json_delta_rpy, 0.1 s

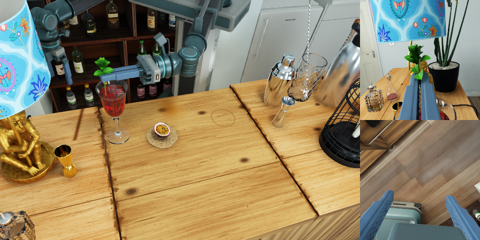R 794 -169 993, 0 0 -100, 0 -100 0, 80. L 941 193 1241, 79 -61 4, -61 -79 -1, 2. Camera 1382 600 1688, -64 -27 -72, -46 89 7

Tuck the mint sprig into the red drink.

{"left": {"position": {"x": 1.8, "y": -1.6, "z": -6.3}, "rotation": {"roll": 0.7, "pitch": 1.1, "yaw": 0.0}, "grip": 0.07}}
